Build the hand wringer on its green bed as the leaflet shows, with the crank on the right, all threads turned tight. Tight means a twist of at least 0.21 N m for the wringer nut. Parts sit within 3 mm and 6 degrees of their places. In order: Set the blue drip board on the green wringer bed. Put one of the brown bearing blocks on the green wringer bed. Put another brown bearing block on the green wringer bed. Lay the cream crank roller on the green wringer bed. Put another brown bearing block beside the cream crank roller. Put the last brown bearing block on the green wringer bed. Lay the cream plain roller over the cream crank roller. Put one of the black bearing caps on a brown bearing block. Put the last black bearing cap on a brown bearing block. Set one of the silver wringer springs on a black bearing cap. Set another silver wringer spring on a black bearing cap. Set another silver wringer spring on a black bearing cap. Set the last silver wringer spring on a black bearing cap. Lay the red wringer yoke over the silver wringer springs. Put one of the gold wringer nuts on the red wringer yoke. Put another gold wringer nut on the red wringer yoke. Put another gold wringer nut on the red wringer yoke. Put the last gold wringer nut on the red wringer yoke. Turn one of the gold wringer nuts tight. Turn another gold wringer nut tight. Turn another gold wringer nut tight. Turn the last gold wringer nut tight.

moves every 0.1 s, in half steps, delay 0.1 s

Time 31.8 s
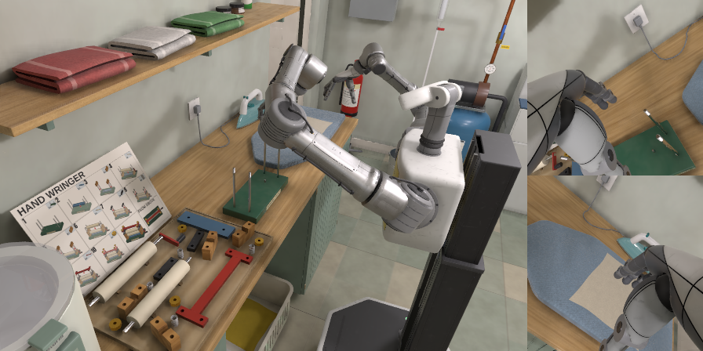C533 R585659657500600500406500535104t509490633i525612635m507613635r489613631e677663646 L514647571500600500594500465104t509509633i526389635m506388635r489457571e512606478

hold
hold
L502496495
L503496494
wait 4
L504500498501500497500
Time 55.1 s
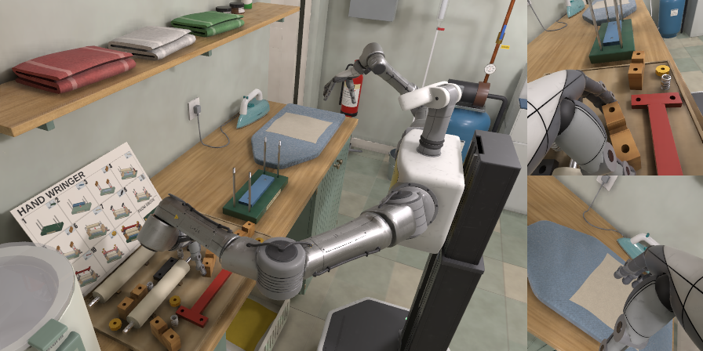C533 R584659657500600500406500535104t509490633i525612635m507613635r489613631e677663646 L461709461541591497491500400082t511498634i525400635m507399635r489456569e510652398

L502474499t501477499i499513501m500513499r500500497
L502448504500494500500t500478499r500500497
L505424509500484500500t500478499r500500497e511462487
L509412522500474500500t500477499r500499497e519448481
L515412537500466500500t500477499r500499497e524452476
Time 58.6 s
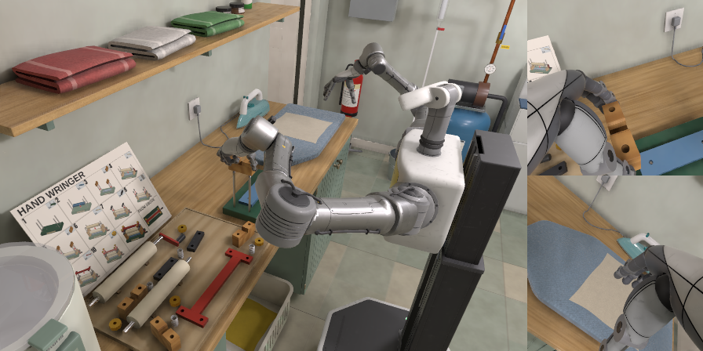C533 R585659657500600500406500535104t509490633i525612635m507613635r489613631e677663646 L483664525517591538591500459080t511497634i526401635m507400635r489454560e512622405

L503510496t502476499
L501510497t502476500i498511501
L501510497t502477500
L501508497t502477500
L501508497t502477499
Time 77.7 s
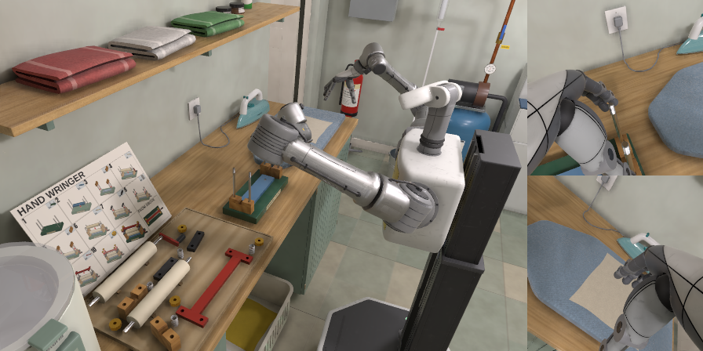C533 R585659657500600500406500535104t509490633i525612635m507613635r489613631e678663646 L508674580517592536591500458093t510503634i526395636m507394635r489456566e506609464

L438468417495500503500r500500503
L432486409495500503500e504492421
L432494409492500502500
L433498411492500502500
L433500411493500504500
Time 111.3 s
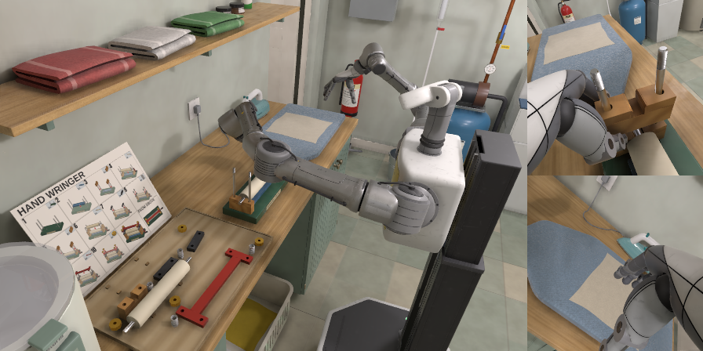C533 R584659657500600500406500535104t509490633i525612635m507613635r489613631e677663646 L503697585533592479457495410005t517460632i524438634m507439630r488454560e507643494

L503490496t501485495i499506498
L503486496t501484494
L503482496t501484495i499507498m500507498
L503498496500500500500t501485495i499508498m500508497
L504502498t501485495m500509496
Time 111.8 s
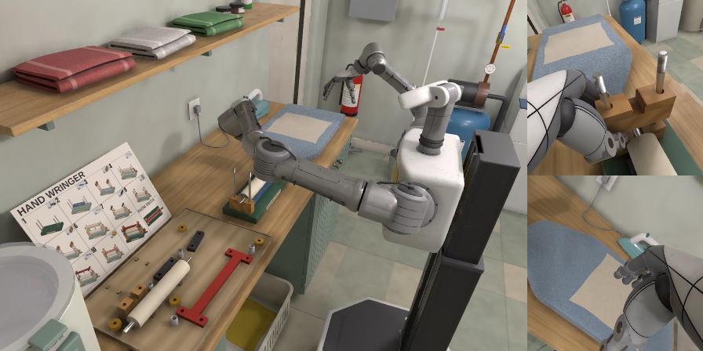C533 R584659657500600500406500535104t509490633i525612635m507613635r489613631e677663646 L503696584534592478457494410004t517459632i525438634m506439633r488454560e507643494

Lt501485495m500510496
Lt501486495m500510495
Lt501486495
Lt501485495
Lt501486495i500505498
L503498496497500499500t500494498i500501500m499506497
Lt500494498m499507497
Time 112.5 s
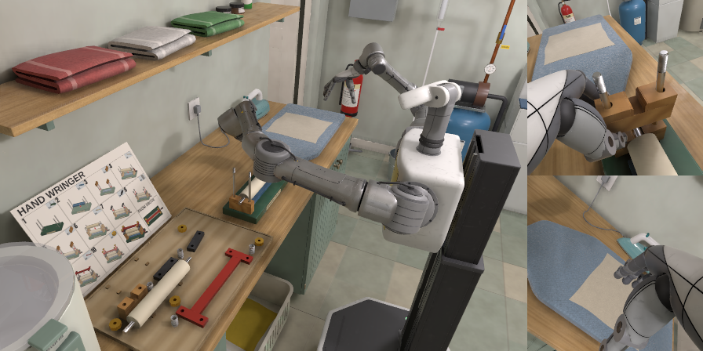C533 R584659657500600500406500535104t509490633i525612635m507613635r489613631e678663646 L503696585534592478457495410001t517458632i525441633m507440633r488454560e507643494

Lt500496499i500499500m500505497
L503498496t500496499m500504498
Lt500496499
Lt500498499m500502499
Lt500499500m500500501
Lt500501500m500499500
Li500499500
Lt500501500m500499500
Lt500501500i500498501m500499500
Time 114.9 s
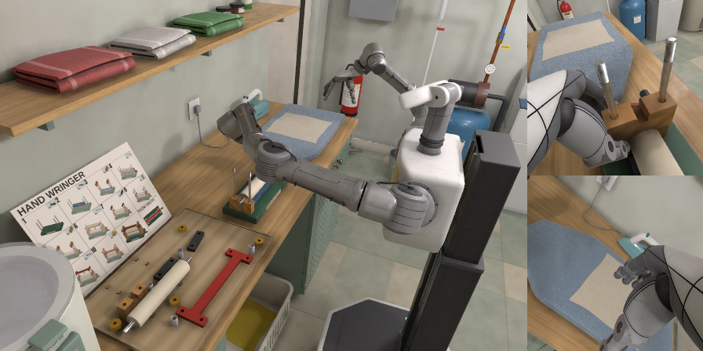C533 R585659657500600500406500535104t509490633i525612635m507613635r489613631e678663646 L502699585534591477457494410025t515470634i526429635m507428636r489457571e508645496

hold
Lm501502499
Li499500500
hold
Lt499504500i499496501m500497500
Lt499507500i500493501m500492500
Lt498510500i500490500m499488499
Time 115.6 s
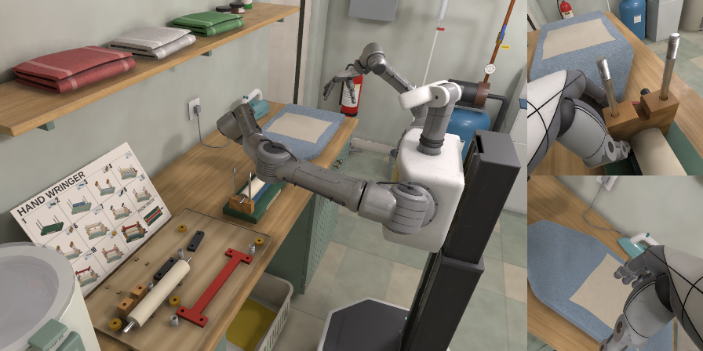C533 R585659657500600500406500535104t509490633i525612635m507613635r489613631e678663646 L502700585534591477457494410028t515472634i525427636m508427635r489457571e508646497

Lt498511500i501490500m499488500
L503488496t498511499i500489499m499489500
L503468496t498511500i500489500m500490501
L503440496t498511500i500489500m500490500
L503412496t498511500i500489500m500490500e514450509
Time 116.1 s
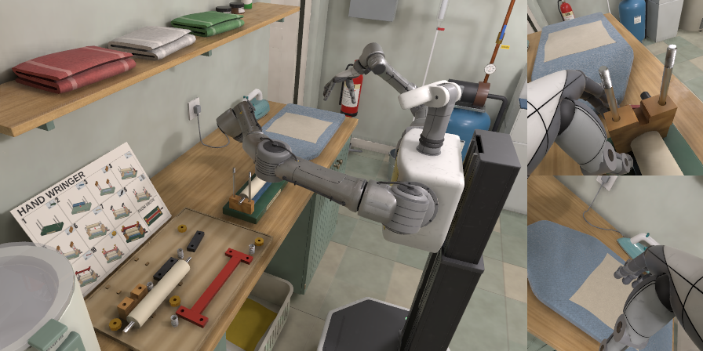C533 R584659657500600500406500535104t509490633i525612635m507613635r489613631e678663646 L502696585534591477457494410062t512488634i525410636m507409635r489457571e508645496

L503394496t498511500i500489500m500489500
L503384496500498500500t498511500i500489500m500489500
L498386488500490500500t498510500i500490500m500489500
L491390473500476500500m500493500e495438460
L480404454500466500500e484436427
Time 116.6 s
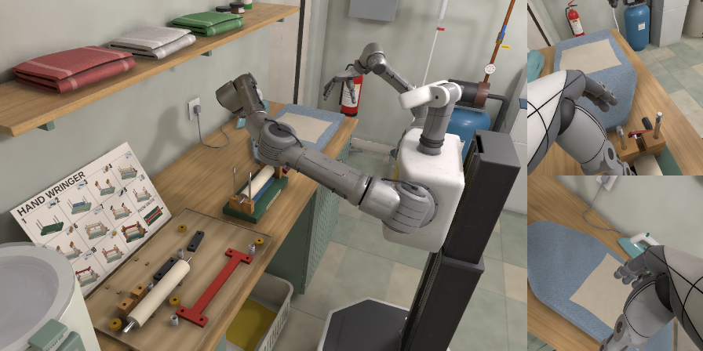C533 R585659657500600500406500535104t509490633i525612635m507613635r489613631e678663646 L501669584535591479461493408097t509506634i526392636m507392636r489457571e510630496

L470420434502462499500e478444403
L464440422502460499500e477456392
L460454415501460497500e483464389
L461470412499460498500e490470390
L462480414500462500500e497474395
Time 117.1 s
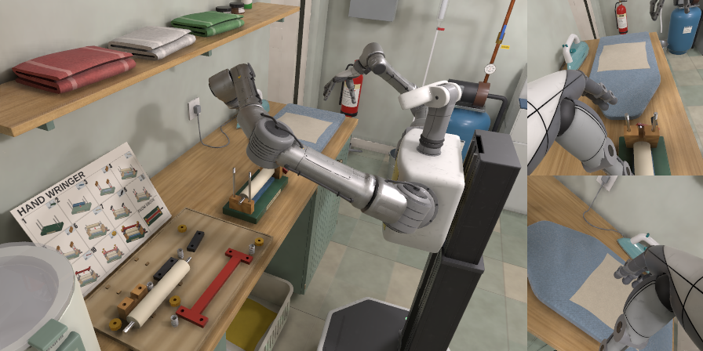C533 R584659657500600500406500535104t509490633i525612635m507613635r489613631e678663646 L493652568540591493495494400100t509507634i526391636m507391636r489457571e505616470

L463486416500462500500e502478400
L463490416500462500500e507480406
L463494416500462500500e513480409
L464498418500462500500e517482416
L464500422500462500500e520484422
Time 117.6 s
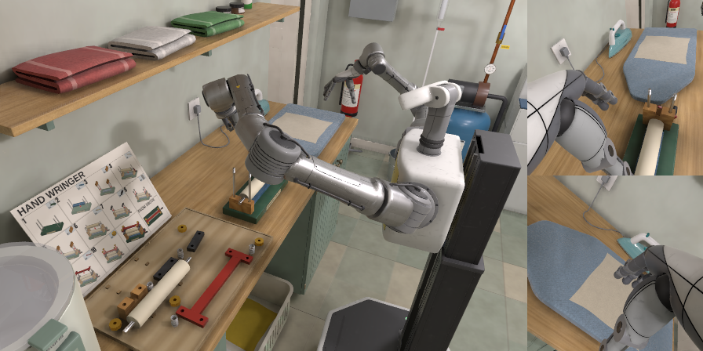C533 R585659657500600500406500535104t509490633i525612635m507613635r489613631e678663646 L482650547540591507530494405099t509507634i525391636m507391636r489457571e506610442

L466502423500462500500e523484427
L466504423500460500500
L466506423498460501500
L467508425498462501500
L468510426500462500500e530488446
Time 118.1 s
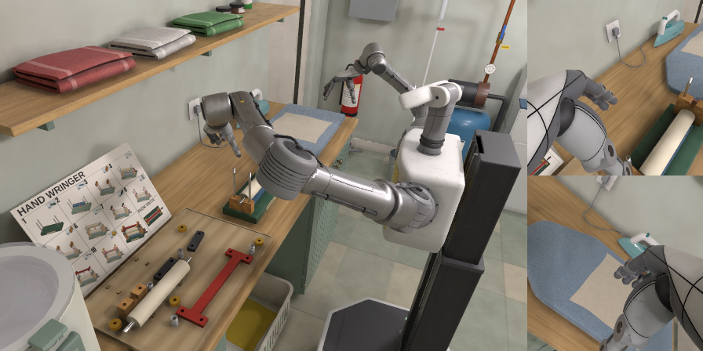C533 R585659657500600500406500535104t509490633i525612635m507613635r489613631e678663645 L472651528536591520561494421099t509507634i525391636m507391636r489457571e512605422

L468510426500462500500
L469510428500462500500
L469512428500462500500
L469514428498462501500
L472514429498460501500e527494465
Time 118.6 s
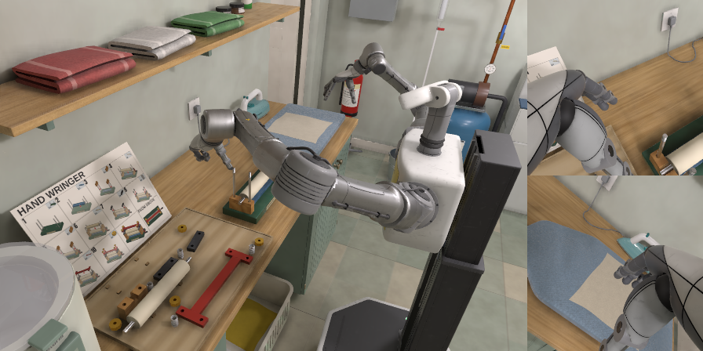C533 R585659657500600500406500535104t509490633i525612635m507613635r489613631e678663645 L463655511527591532584493446099t509507634i525391636m507391636r489457571e520603408

L472514429500460500500e526496468
L470514430500462500500e522502468
L469516428498462501500e516506471
L470518430498462501500e516508474
L470518430500460500500e514510475
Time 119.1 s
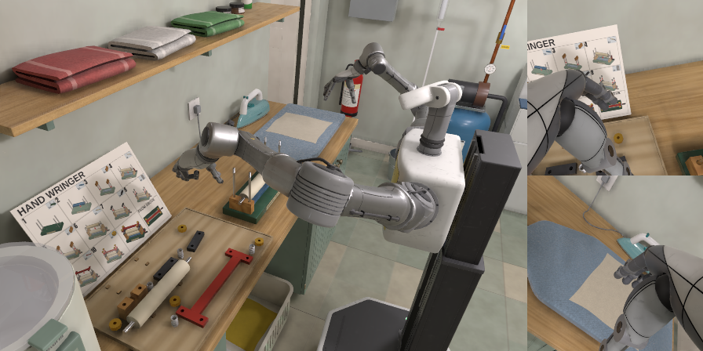C533 R585659657500600500406500535104t509490633i525612635m507613635r489613631e678663646 L454659493515591539597493479099t509507634i525391636m507391636r489457571e526603398

L471520432500460500500e511512478
L471520432500462500500e509512482
L470522430500462500500
L469520428500462500500
L469524428498460501500
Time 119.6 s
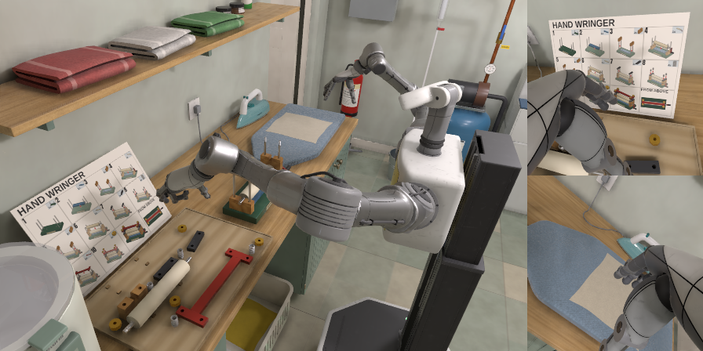C533 R585659657500600500406500535104t509490633i525612635m507613635r489613631e678663646 L445664476501591542599493514099t509507634i525391636m507391636r489457571e530607392

L469524428498460501500
L468526431500460500500e498508496
L467526429500462500500e497506499
L469526428500462500500e494508501
L468528426500460500500e491512500
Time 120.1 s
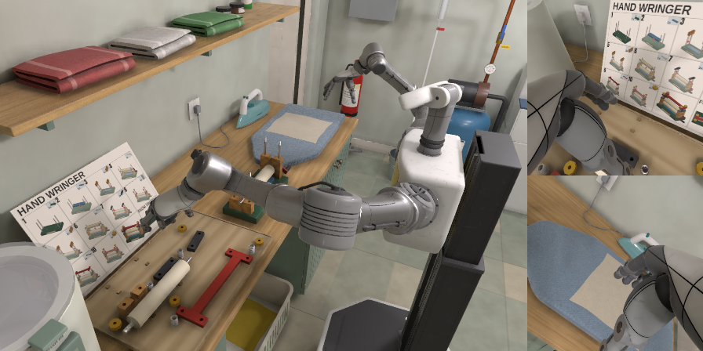C533 R584659657500600500406500535104t509490633i525612635m507613635r489613631e678663646 L435671458487591540588492547099t509507634i525391636m507391636r489457571e530610389

L467532425500460500500e487512505
L465534424498462501500e484512508
L464538422498462501500e481512512
L463540420498460501500e478522509
L463546420500460500500e473532509
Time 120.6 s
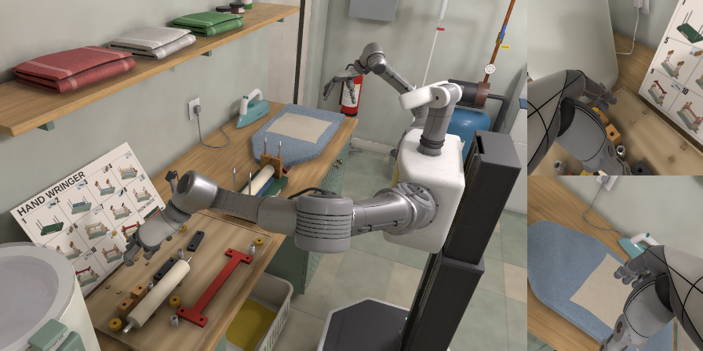C533 R584659657500600500406500535104t509490633i525612635m507613635r489613631e678663646 L425680438474591533567492574099t509507634i525391636m507391636r489457571e528613389

L464554422500462500500
L471552436500468500500
L480544458498476501500
L492528480498486501500
L499512494
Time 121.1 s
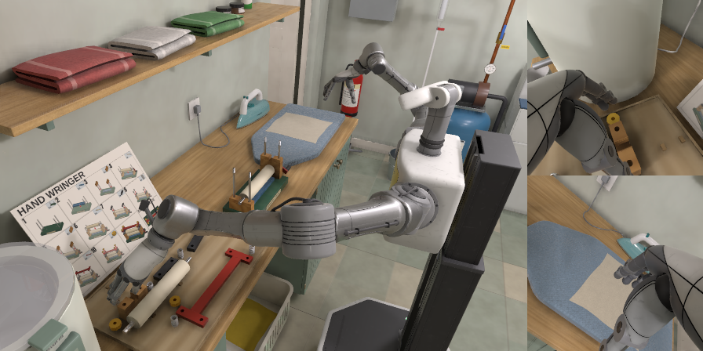C533 R584659657500600500406500535104t509490633i525612635m507613635r489613631e678663646 L417692422467591525543492590099t509507634i525391636m507391636r489457571e522620392

L504502498
hold
hold
L501516502
L501534502501500502500
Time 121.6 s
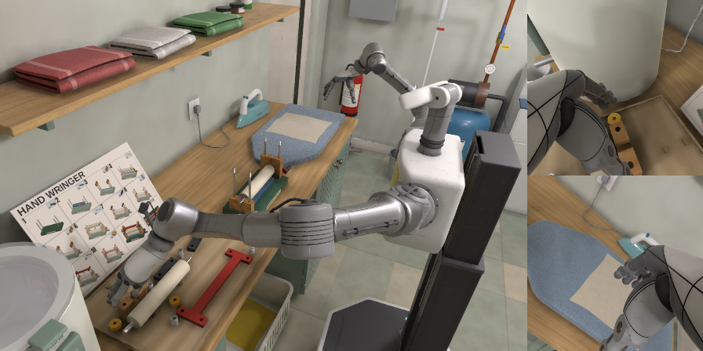C533 R585659657500600500406500535104t509490633i525612635m507613635r489613631e678663646 L417694422466591524543492590099t509507634i525391636m507391636r489457571e521620392

L501548502
L502554499
L502546499
L502532499
L502516499
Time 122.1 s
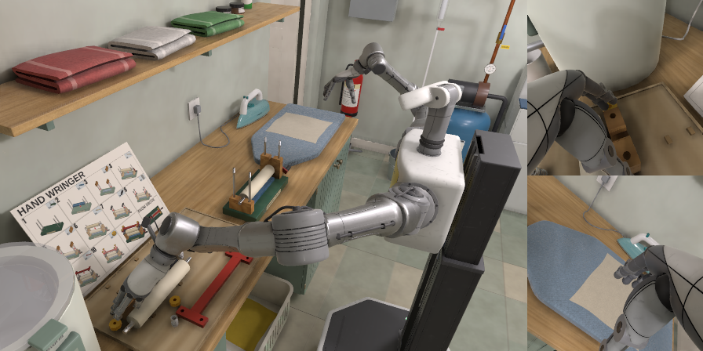C533 R584659657500600500406500535104t509490633i525612635m507613635r489613631e678663646 L417706422466591524543492590099t509507634i525391636m507391636r489457571e519625393

hold
hold
hold
Lt500498500i500503500m500503500
L502498499t501495500i500506500m500506500
Lt501492500i500509500m500509500
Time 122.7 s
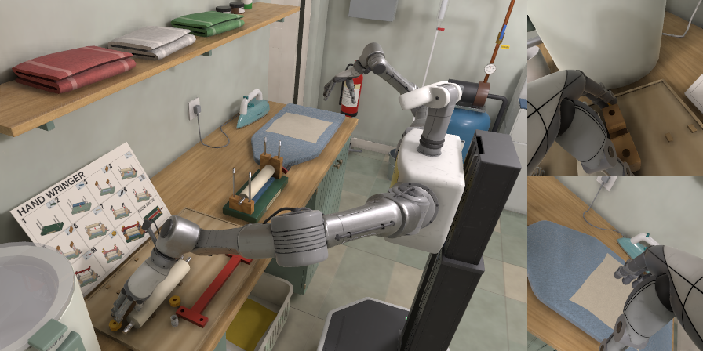C533 R584659657500600500406500535104t509490633i525612635m507613635r489613631e678663646 L417707422466591524543492590097t509506634i525393636m507392636r489457571e518626393

Lt502490500i500510500m500511500
Lt502490500i500509500m500510500
Lt499500500i500499500m500500499
Lt500491501i500501500m500502499r500500499
Lt501481501i499506500m500506499r500500497
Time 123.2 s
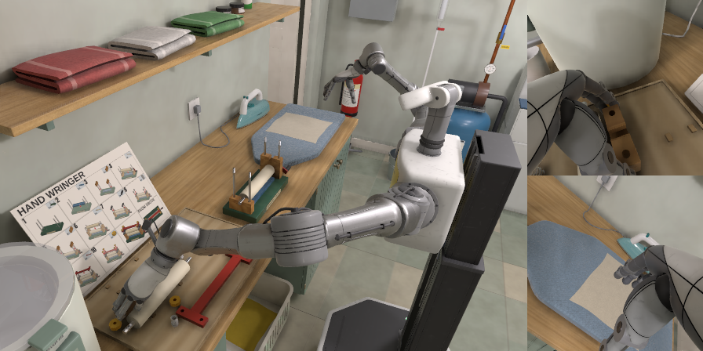C533 R584659657500600500406500535104t509490633i525612635m507613635r489613631e678663646 L417707422466591524543492590084t510501634i526401636m507400635r489457571e518626393

Lt501475501i499510501m500511500
Lt500477500i499511501r500500497
L502490499t501477499i499513500m500514499r500500497
L502474499t500477499r500500497
L505450506500504500500t500477499r500500497
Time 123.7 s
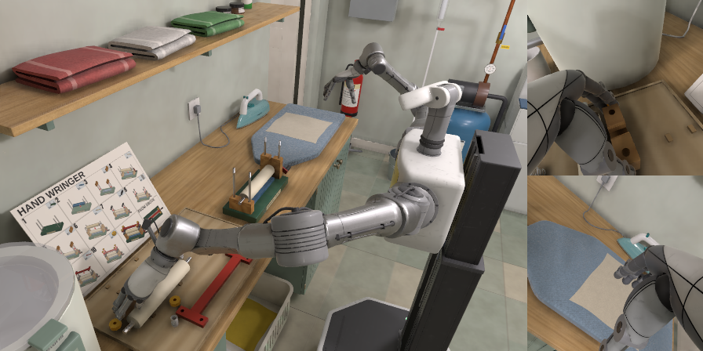C533 R584659657500600500406500535104t509490633i525612635m507613635r489613631e678663646 L417706422466591524543492590081t511498634i525401636m507400635r489457567e518626393

L514426518500514500500t501476499r500499497
L525416534500522500500t501476499m500512499r500499497
L537418553500528500500t500476499r500499497e529468482
L544428567500534500500t500476500i500511501e527470486
L549436576500536500500t500476500r500499498e525474487
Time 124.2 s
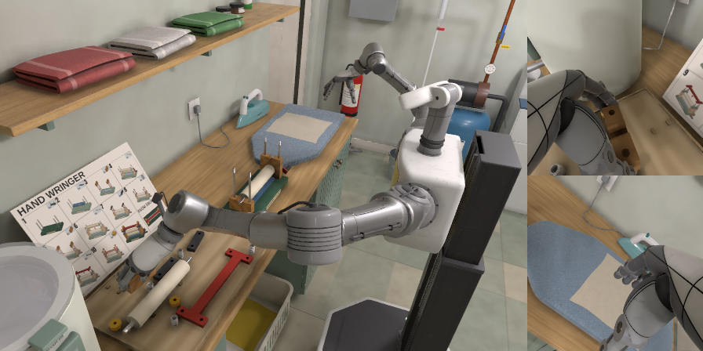C533 R585659657500600500406500535104t509490633i525612635m507613635r489613631e678663646 L423688431470591529557493582081t511498634i525401635m507401635r489455562e524620389

L551446580502538499500t500476500e519482490
L553450583502538499500t500476499r500498499e517484493
L553456583502540499500t500476499e512486498
L552458581500540500500t500476499e509486500
L551462580500540500500t500476499e505486502
